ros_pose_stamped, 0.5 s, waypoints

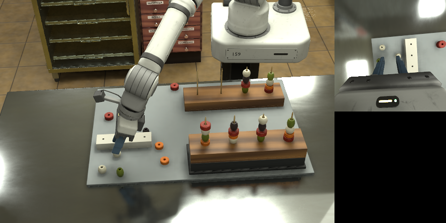R 699 -393 984, 3 -37 -93, -100 -9 0, 32. Camera 1651 -162 1930, -75 -7 -65, -6 100 -4
pose: {position: {x: 0.6992, y: -0.3930, z: 0.9837}, orientation: {x: 0.727, y: -0.661, z: 0.137, w: 0.128}}
gripper: {position: 0.0321}

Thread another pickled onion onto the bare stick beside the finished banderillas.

pose: {position: {x: 0.7313, y: -0.4338, z: 0.9545}, orientation: {x: 0.727, y: -0.660, z: 0.141, w: 0.128}}
